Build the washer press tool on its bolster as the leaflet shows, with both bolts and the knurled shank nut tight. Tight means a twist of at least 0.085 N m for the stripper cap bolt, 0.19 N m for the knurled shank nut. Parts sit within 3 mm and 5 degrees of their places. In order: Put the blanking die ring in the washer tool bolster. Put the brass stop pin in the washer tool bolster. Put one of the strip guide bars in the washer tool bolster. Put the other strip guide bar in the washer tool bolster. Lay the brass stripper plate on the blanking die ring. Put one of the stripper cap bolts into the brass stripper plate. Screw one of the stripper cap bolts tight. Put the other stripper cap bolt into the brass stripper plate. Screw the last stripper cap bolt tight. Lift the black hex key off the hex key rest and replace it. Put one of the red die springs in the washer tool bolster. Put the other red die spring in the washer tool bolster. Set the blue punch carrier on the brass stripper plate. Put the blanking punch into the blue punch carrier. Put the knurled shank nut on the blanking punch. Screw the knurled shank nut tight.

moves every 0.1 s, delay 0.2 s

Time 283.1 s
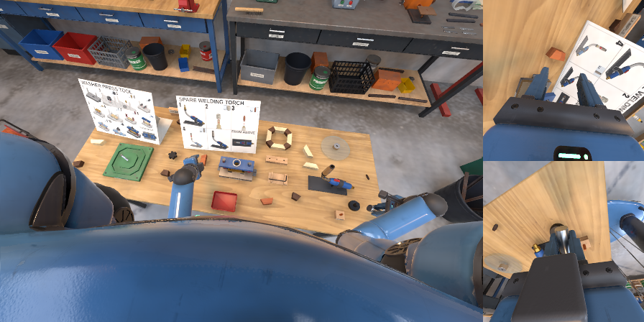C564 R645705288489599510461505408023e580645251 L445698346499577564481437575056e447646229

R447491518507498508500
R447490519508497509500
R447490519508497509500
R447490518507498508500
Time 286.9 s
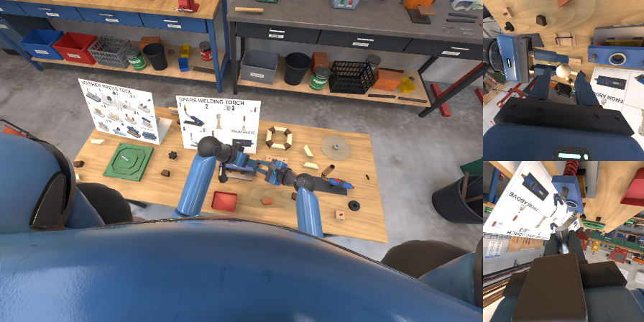C564 R515680334434550556464543417023e553648222 L508668331559579515428544554047e445650253

L505507501
L505505501
L504504501
L502503500
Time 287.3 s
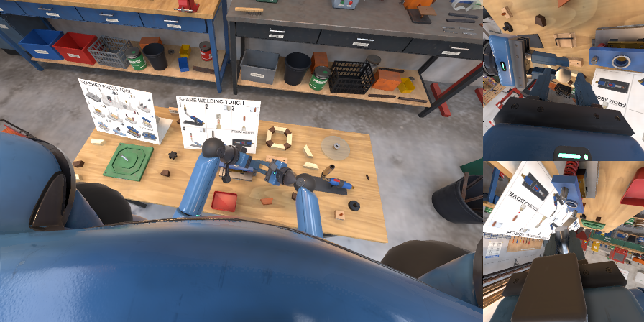C564 R515680334434550556464543417023e553648222 L511672332559579514428544554047e445650254

hold
hold
hold
hold
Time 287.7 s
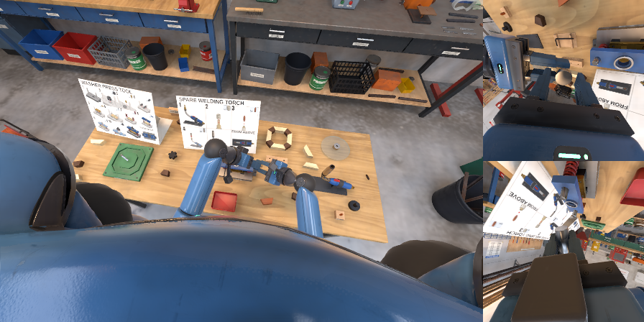C564 R515680334434550556464543417023e553648222 L512673332559579514428544554047e445650254

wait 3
L499499500500500500460
L499499500500500500460
L500500500500500500460
hold
L500500500501500500466
hold
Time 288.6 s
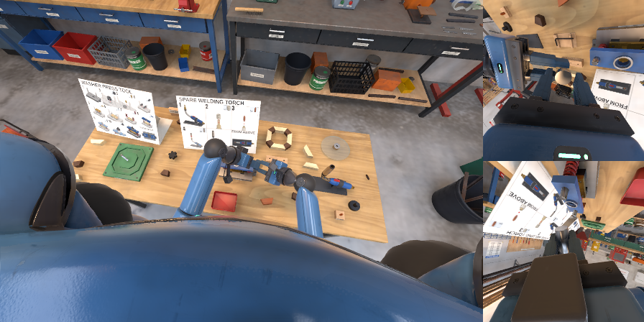C564 R515680334434550556464543417023e553648222 L512673332559579514428544554034e445650254

L500500499500500500500
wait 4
R500500500500500500516
hold
hold
L500499500
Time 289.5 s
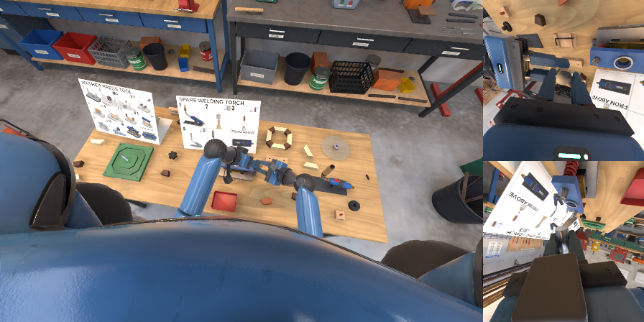C564 R515680334434550556464543418023e553648222 L512673332559579515428544554031e445650254

hold
hold
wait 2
R502498498
R505495495
